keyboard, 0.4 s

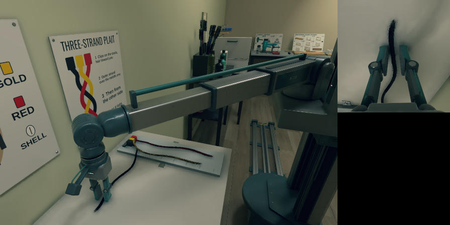R -211 474 418, 0 100 0, -98 0 19, 18. Base. Camera 1271, -1 43 90, 100 2 0

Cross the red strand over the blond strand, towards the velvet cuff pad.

> d28 r32 w15 q5 z3
